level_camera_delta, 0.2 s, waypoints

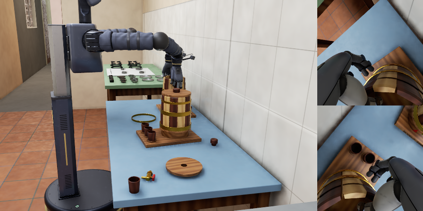R 124 374 1794, -13 83 55, 15 56 -81, 53, tips 15 11 124, 24 82 125, 6 76 125, -10 40 66, -21 39 60. L 95 375 1932, 10 83 -55, 19 -56 -81, 53, tips 15 -11 124, 24 -81 125, 6 -78 125, -10 -40 66, -21 -39 60. Base. Camera 559, 0 27 96, 100 -2 0

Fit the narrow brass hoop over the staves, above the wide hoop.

R500500500500500500503t500500500i500500500m500506500r500500500l500500499 L500500500500500500503t500500500i500499500m501497501r500500500l500500500 B500500500
